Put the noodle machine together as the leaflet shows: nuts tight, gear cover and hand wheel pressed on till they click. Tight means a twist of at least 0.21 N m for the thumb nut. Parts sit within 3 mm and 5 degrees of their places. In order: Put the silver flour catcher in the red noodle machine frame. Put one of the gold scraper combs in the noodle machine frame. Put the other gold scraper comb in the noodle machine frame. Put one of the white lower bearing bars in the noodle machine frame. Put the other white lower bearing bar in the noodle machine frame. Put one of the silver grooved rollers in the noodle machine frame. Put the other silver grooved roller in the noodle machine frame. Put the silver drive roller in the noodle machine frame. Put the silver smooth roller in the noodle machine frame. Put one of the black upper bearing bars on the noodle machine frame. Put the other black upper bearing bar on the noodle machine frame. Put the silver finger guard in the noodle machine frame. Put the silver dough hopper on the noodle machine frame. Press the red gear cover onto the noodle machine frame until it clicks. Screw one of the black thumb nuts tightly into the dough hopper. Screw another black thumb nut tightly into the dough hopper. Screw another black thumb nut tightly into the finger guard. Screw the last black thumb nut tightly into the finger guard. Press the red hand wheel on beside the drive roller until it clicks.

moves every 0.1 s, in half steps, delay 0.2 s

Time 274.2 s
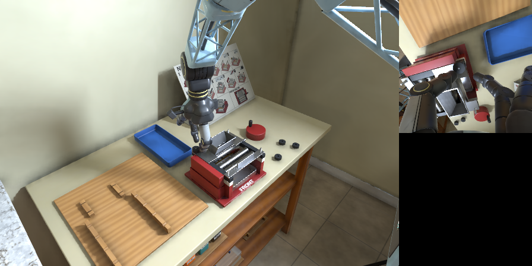C537 R495649433501600500460500592042t500462677i530624657m500528678r470625657e530504351

R561498471t500503500e520468484
R585496521
R555502562
R501502568m500489498
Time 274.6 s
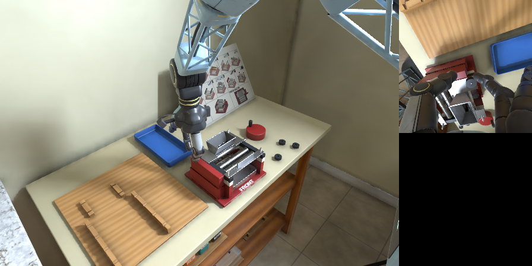C537 R496648424499600501459498591045t500470676i530624657m500538680r470625657e533499348

R439500529m500497499
R417502481e473536475
R448498461t500504499
R499502472502498500500t500510498m500501500
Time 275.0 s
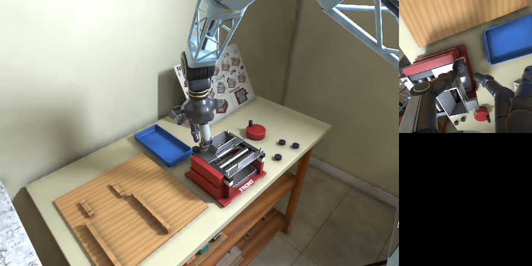C537 R496649433501600500460501592043t500462677i530624657m500528678r470625657e530504352

R533500492500472500500t500504499
R531496505500446502500t500501500
R515500504500432500500e522474532
R504502502500434500500e515484527
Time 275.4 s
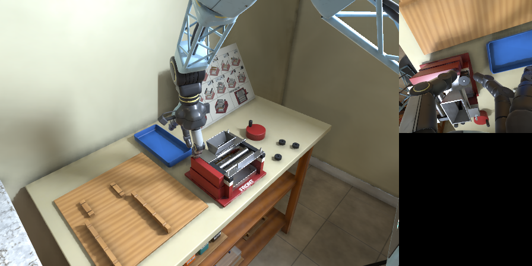C537 R494648429500600501448499585035t500470676i530624657m500528678r470625657e533500352

R500500500500460500500
R500498500500486500500
hold
hold
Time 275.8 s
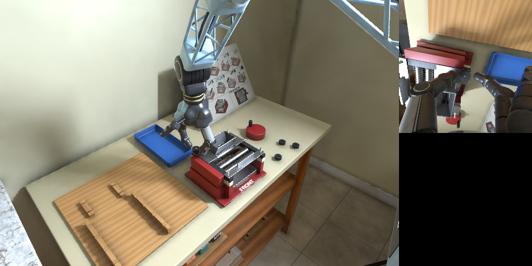C537 R495649429500600501420499560036t500469676i530624657m500528678r470625657e535498356

R502502500t500502500m500499501
Rt500506500m500496501
Rm500495500
Rt500506500m500494500
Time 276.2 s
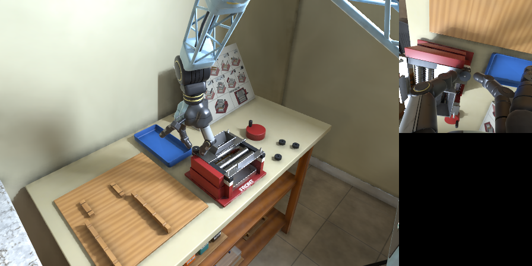C537 R495649429500600501420499560035t500470676i530624657m500528678r470625657e535498356

Rt500506500m500494500
Rt500500499m500494500
Rt500505498m500493497
R500500500500502500500t500515494i500497503m500478491r500496503
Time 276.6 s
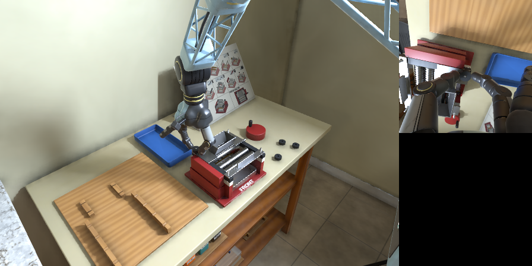C537 R496649429500600501420499560024t500475677i530624657m500522679r470625657e535498356

R500500500500514500500t500525490i500493506m500466483r500493506
R502498500500528500500t500528488i500491507m500462480r500493506
R500498500500534500500i500490508r500492506
R500498502500536500500i500493505r500492506
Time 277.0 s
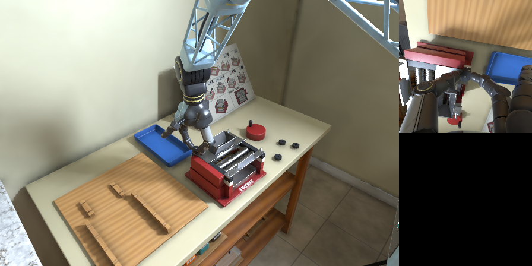C537 R496649429500600501426499567021t500477675i530617664m500521678r470619662e534499355

R500498502500536500500i500497502r500492506
R500498500500534500500i500498501r500492505
R500498500500522500500i500496502r500492505
Ri500495503r500493504
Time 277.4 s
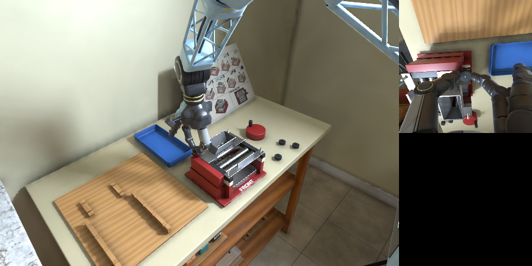C537 R495649429500600501445499584021t500477675i530609669m500521678r470610669e533501352

Ri500494503r500493504
Rt500525489i500494503r500494503
R504498502500502500500
R504498504500514500500i500495502r500496502e493508491
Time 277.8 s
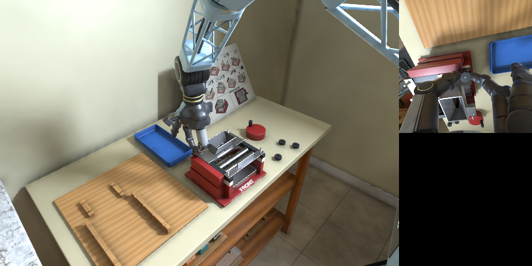C537 R495649429500600501448499586020t500477675i530602673m500521678r470601674e533501352

R504498504500526500500i500495502r500496501
R502498502500532498500
R502498502500534500500i500497502m500462480r500497501
R500498502500534500500
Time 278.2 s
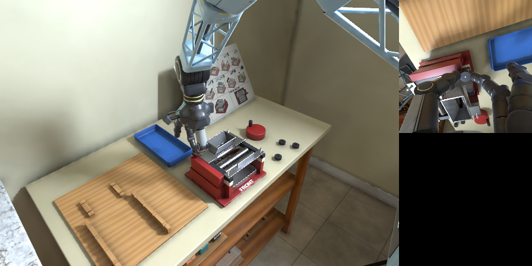C537 R495649429500600501462499593020t500477675i530597675m500520678r470595676e531503349

R500500500500534500500
R500500500500534500500
R500498500500532500500
R500498500500522500500e493512489
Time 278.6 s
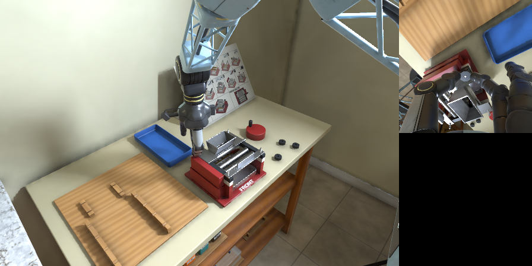C537 R496649429500600501486499599020t500477675i530595677m500520677r470594676e530504347

hold
hold
hold
R500500500t500513495m500480492
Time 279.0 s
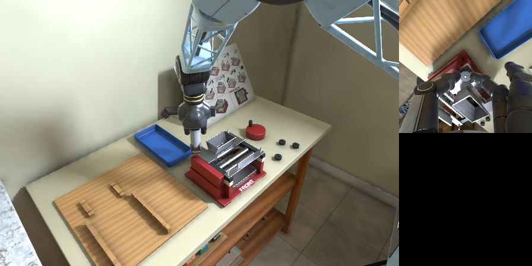C537 R496649429500600501494499600020t500477675i530595677m500520678r470594676e529506346

R500502500t500501500m500499500
R500500500t500499500m500501500
hold
Rt500499500
Rm500500499
Rt500495500i500502499m500504500r500502499
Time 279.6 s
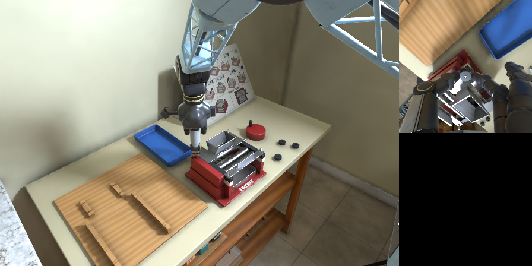C537 R495649429500600501495499600025t500475676i530595677m500523678r470594676e529506345

Rt500491500i500515491m500509500r500515492
R502496500i500517490r500517491
R502488500t500496500i500516490m500505500r500517490
R502472500i500515490m500501500r500515489
R500458500i500512491r500513490
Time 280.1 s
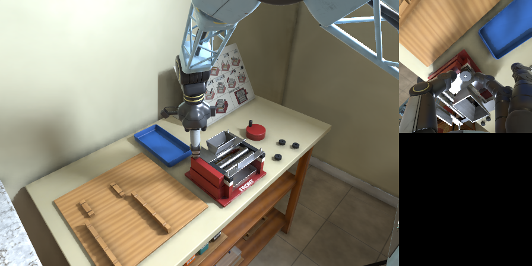C537 R496648429500600501495499600041t500467676i530611668m500531678r470610668e529505345

R500440500i500509492r500510492
R502428500i500504496e522468484
R506424503498498500500i500505496e524466483
R512434503498496498500e527466489
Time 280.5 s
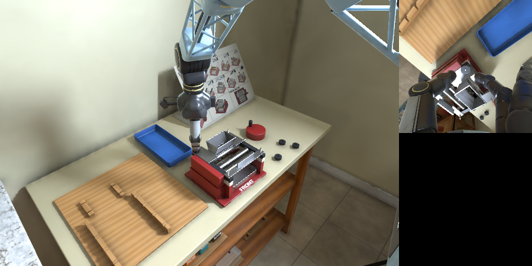C537 R496638429500600501495499600041t500467676i530620661m500531678r470623658e532501344

R531456509500490498500e528464503
R556480516500482498500e528466515
R581510523500472500500e526470533
R600534528498466500500e525474550
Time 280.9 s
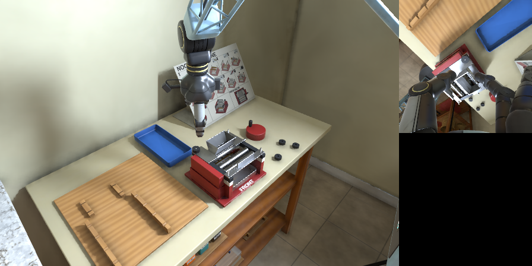C537 R502626431500600501488499599041t500467676i530625657m500531678r470624657e540491343

R612548528498464498500
R614550530500462498500
R616552530500460500500
R616550530500462500500
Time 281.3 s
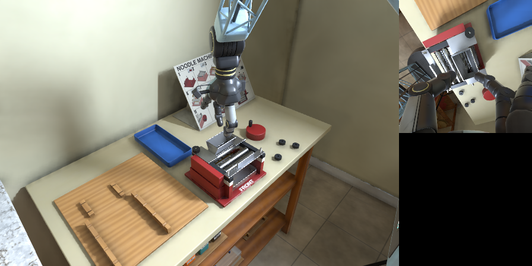C537 R522634436500600500465500594041t500467676i530625657m500531678r470624657e544487351

R612548530500464500500e531492581
R603546527500466500500
R597544524500468500500
R593542524500470500500
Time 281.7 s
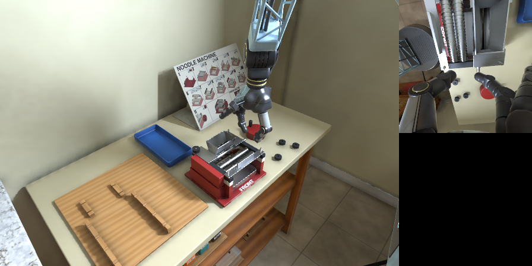C537 R548646443500600500438500578041t500467676i530625657m500531678r470624657e553483374

R585546523500472500500
R575554520500474498500
R562562515500478498500e516530577
R541564510500486500500e509536567
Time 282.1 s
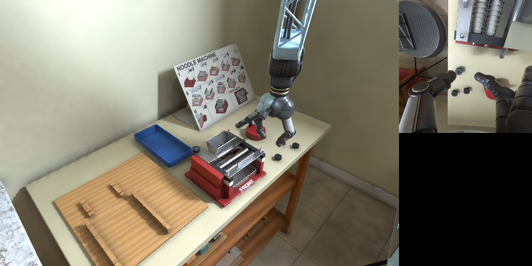C537 R567656447501600499423501563041t500467676i530625657m500531678r470624657e561485393

R523560506502494500500e506536560
R510544503e507526544
R504528500e505518528
R500514498e503510514
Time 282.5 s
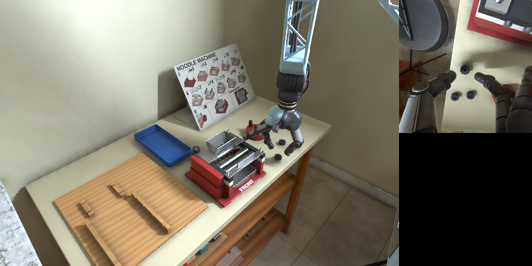C537 R573669449501600500418501558041t500467676i530625657m500531678r470624657e563492405

Re503502506
hold
hold
hold
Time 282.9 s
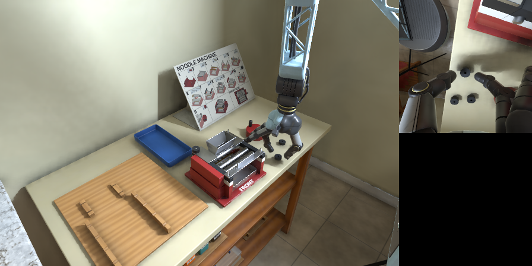C537 R573670449501600500418501558041t500467676i530625657m500531678r470624657e563493407

R500500502
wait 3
R500502500
R502508500
R502510502
R500512502
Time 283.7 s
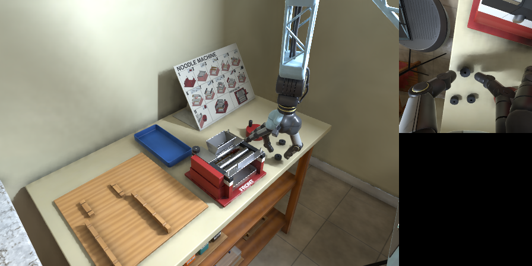C537 R573671449501600500419501558041t500467676i530625657m500531678r470624657e563494408

R500512502500498500500
R500512500
R500510500
R500510500
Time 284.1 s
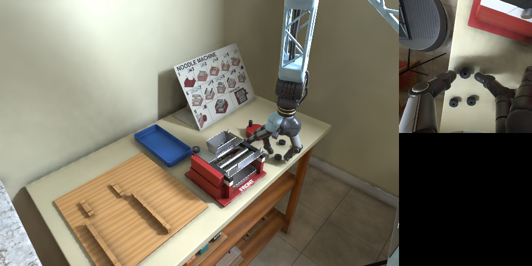C537 R573674449501600500418501557041t500467676i530625657m500531678r470624657e564496410

R500512502e497510506
R500512502
R500508500
R500500500
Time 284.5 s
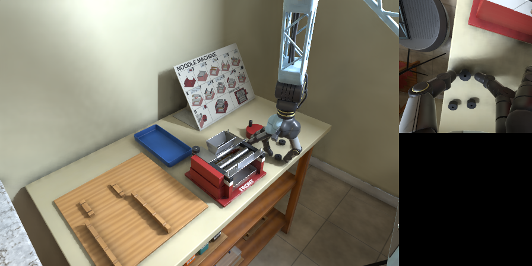C537 R573676449501600500418501557040t500467676i530625657m500531678r470624657e563497411

hold
hold
Rm500500501
hold
hold
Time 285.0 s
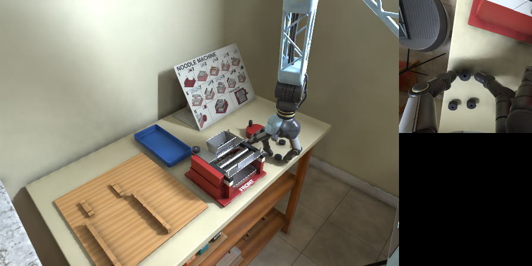C537 R573676449501600500418501557040t500467676i530625657m500531678r470624657e563497411

Rt500503500m500498500
R500502500t500505500m500495500
Rt500505500
Rt500505500m500495500
Rt500505500m500495500
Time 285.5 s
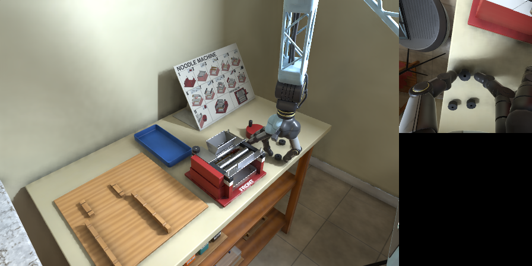C537 R573676450501600500418501557035t500470676i530625657m500529678r470624657e564497411

Rt500505500m500495500
Rt500505500m500495500
Rt500505500m500495500
Rt500502499i500499501m500496499
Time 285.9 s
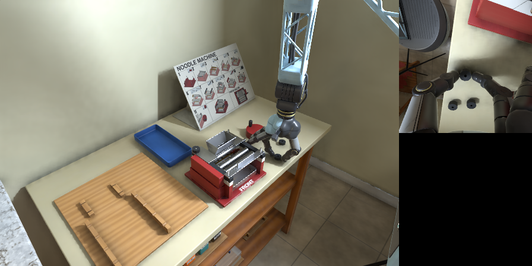C537 R573676449501600500418501557026t500475676i530625657m500524678r470624657e563497411

R500500500t500504498i500497503m500491497r500496504
R500498500t500507497i500493506m500487495r500493506
R500492500i500491507m500489496
R500478498t500504499i500492507m500494498r500492506
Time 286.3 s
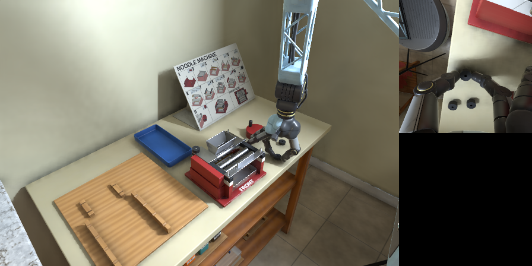C537 R573676449501600500418501557023t500476676i530623658m500522678r470623659e563497411

R500464498t500503499i500492506m500496499r500492506
R500450498i500492505r500492506
R500438500i500496503r500493505
R500432500i500497502m500494498
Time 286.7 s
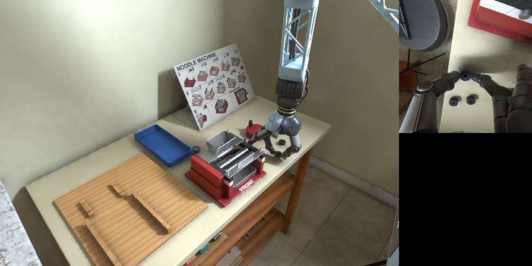C537 R573670449501600500418501557023t500476676i530613667m500523678r470613666e563492405

R498432500t500504499i500495503m500492498
R488436501498498500500t500505498i500496502m500491497r500497502e496468442
R472442503498494500500t500506498i500495503m500490497r500496502
R448450506500488498500t500507498i500494503m500489496r500496502
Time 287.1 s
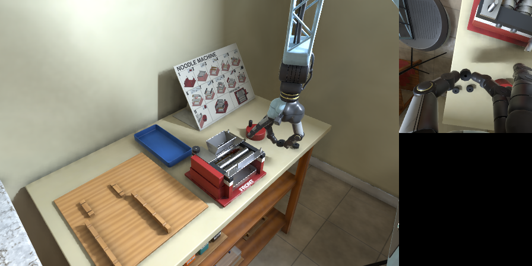C537 R573656449500600500418500557023t500476676i530607671m500522678r470608670e564483394

R425458510500482498500t500508498i500494503m500487496r500496502
R405466514500476500500i500495502r500495502
R393470517500474500500i500495502r500495502e464512466
R389472516500474500500t500507498i500495502m500489497r500495502e460518468
